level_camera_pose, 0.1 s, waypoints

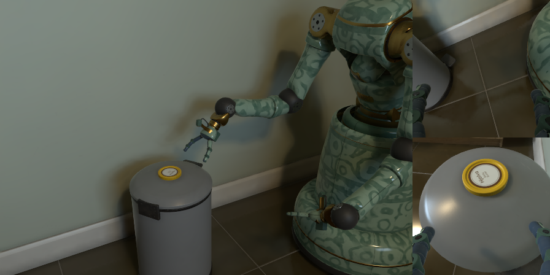R -37 587 1081, -55 68 -49, -66 2 75, 82, tips 0 -47 97, 0 46 97. L 280 724 949, -38 56 74, 91 35 20, 83, tips 0 50 96, 0 -49 97. Camera 1013, 0 44 90, 100 1 0
R491647520445568451434502575082t500500500i500500500 L570681487462556574591535520083t500500500i500500500

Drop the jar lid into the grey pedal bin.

R486644517443569456439501579082t500501500 L570681487462556574591536520083
